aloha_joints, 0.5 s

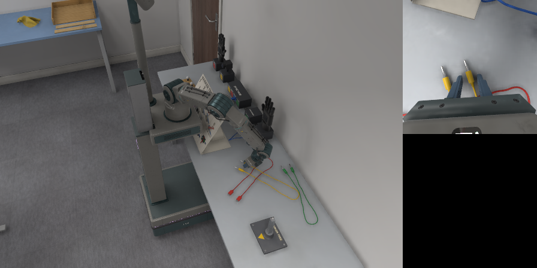R joints 71 65 26 88 -20 57 -151, 360 -363 16, -15 40 -90, 93 36 1, 34. Torso joints 602. Base. Camera -241 -1377 1465, 21 66 -72, 95 -32 -2
[1.239, 1.134, 0.450, 1.539, -0.350, 0.994, -2.627, 0.31, 0.602, 0.000, 0.000, 0.000]

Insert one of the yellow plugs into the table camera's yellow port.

[1.237, 1.137, 0.449, 1.540, -0.351, 0.990, -2.625, 0.00, 0.602, 0.000, 0.000, 0.000]
